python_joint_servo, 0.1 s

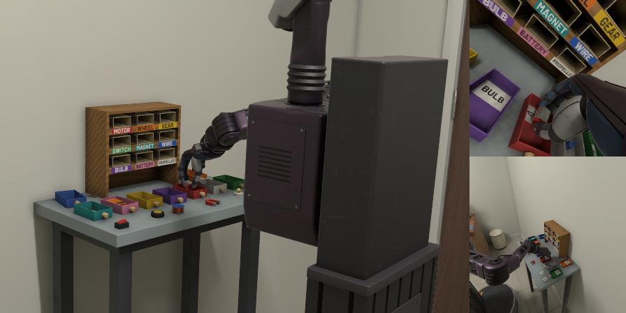R joints 103 62 -117 112 41 -57 82, 550 -270 883, 17 -3 -98, 96 -20 18, 20, tips 13 22 104, 20 55 105, 5 55 105, -8 35 47, -18 35 43. Torso joints 578. Base. Camera -572 975 1297, 61 -77 -20, -78 -63 5
arm.servo_j([1.803, 1.085, -2.041, 1.954, 0.716, -0.996, 1.426])
arm.gripper.move(0.020)
arm.move_thumb(0.013, 0.022, 0.104)
arm.move_index(0.020, 0.055, 0.105)
arm.move_middle(0.005, 0.055, 0.105)
arm.move_ring(-0.008, 0.035, 0.047)
arm.move_little(-0.018, 0.035, 0.043)
torso.move(0.578)
base.move(0.000, 0.000, 0.000)

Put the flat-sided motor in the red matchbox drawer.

arm.servo_j([1.772, 1.080, -2.050, 1.944, 0.677, -0.978, 1.454])
arm.gripper.move(0.006)
arm.move_thumb(0.014, 0.035, 0.101)
arm.move_index(0.019, 0.048, 0.103)
arm.move_middle(0.005, 0.051, 0.103)
arm.move_ring(-0.009, 0.035, 0.047)
